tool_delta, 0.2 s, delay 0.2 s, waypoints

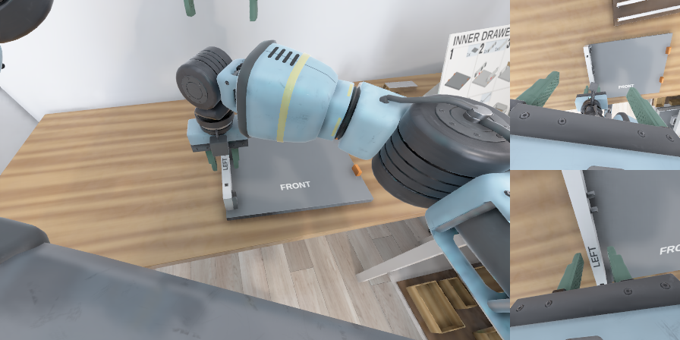R -71 364 296, 1 100 0, 99 -1 14, 40. L -62 107 448, 0 100 0, 98 0 -22, 110. Base. Head 13 53. Camera 439, 0 79 61, 100 0 0

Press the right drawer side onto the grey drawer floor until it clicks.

R489530455501500500500 E497500
